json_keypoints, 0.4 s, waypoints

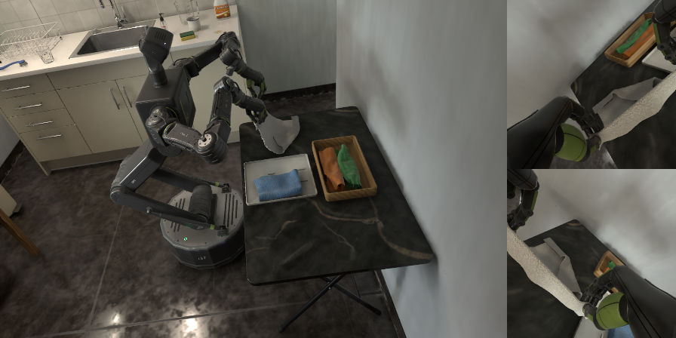R 414 -119 175, 1 0 -100, 99 17 0, 0, tips 16 40 123, 24 55 126, 6 55 124, -10 43 56, -22 42 51. L 416 90 176, 0 0 -100, -99 13 0, 2, tips 17 -39 123, 24 -55 125, 7 -55 124, -10 -43 56, -22 -42 51. Base. Camera 527 -1379 1029, -10 74 -66, 99 0 -15
{"right": {"points": [413.9, -118.5, 294.6, 404.6, -120.4, 174.6, 424.3, -117.0, 174.7], "thumb": [15.8, 40.5, 123.2], "index": [24.5, 55.3, 125.6], "middle": [5.9, 54.6, 124.4], "ring": [-10.0, 42.8, 55.7], "little": [-21.9, 41.9, 51.0]}, "left": {"points": [416.5, 90.6, 295.7, 405.6, 91.5, 175.7, 427.0, 88.7, 175.7], "thumb": [16.6, -38.8, 123.2], "index": [24.0, -55.3, 125.2], "middle": [6.7, -55.4, 124.5], "ring": [-10.0, -43.2, 55.9], "little": [-21.8, -41.5, 51.2]}, "base": [0.0, 0.0, 0.000]}

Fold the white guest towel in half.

{"right": {"points": [413.7, -119.5, 352.3, 404.4, -121.5, 232.3, 424.1, -118.1, 232.3], "thumb": [16.8, 52.3, 119.0], "index": [22.2, 47.6, 122.3], "middle": [5.5, 48.7, 121.3], "ring": [-10.1, 42.7, 55.9], "little": [-21.6, 41.9, 51.0]}, "left": {"points": [416.8, 90.4, 353.5, 406.6, 91.4, 233.6, 426.4, 88.7, 233.5], "thumb": [16.1, -49.9, 119.0], "index": [22.1, -48.1, 122.5], "middle": [6.0, -49.8, 121.8], "ring": [-10.1, -43.5, 55.7], "little": [-21.4, -41.5, 51.2]}, "base": [-0.1, 0.0, 0.000]}
